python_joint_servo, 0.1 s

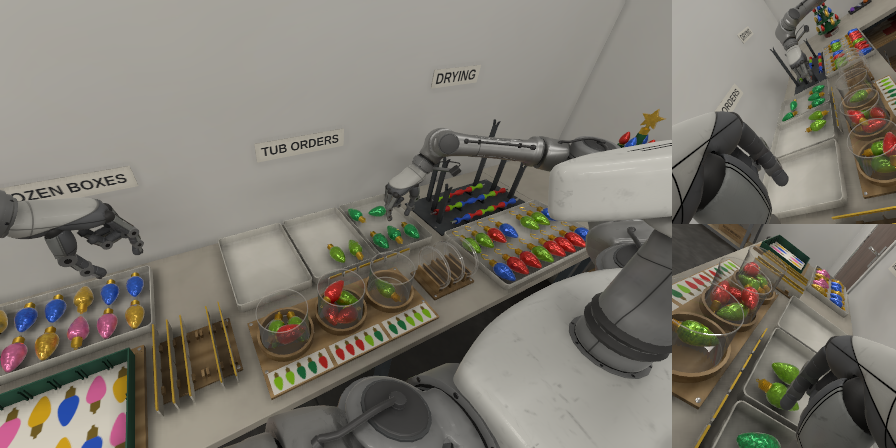R joints 74 68 -64 108 116 -60 -36, 604 -189 136, -1 1 -100, 6 100 1, 27, tips 14 21 134, 16 81 135, 7 47 80, -11 43 71. L joints 75 104 -57 92 147 -79 -57, 521 480 314, 6 -16 -99, -36 92 -17, 28, tips 14 -21 134, 17 -81 136, 7 -47 80, -11 -44 71. Torso joints 593. Base. Camera 31 328 685, 69 -37 -62, -46 -89 2
right.servo_j([1.293, 1.192, -1.119, 1.883, 2.023, -1.050, -0.637])
right.gripper.move(0.027)
right.move_thumb(0.014, 0.021, 0.134)
right.move_index(0.016, 0.081, 0.135)
right.move_middle(0.007, 0.047, 0.080)
right.move_ring(-0.011, 0.043, 0.071)
left.servo_j([1.302, 1.809, -0.996, 1.611, 2.557, -1.371, -0.988])
left.gripper.move(0.028)
left.move_thumb(0.014, -0.021, 0.134)
left.move_index(0.017, -0.081, 0.136)
left.move_middle(0.007, -0.047, 0.080)
left.move_ring(-0.011, -0.044, 0.071)
torso.move(0.593)
base.move(0.000, 0.000, 0.000)

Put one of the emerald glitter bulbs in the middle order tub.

right.servo_j([1.273, 1.171, -1.155, 1.774, 2.020, -1.035, -0.712])
right.move_thumb(0.013, 0.021, 0.133)
right.move_ring(-0.011, 0.044, 0.070)
left.servo_j([1.308, 1.808, -0.993, 1.606, 2.556, -1.380, -0.982])
left.move_thumb(0.013, -0.021, 0.134)
left.move_middle(0.007, -0.047, 0.079)
torso.move(0.589)
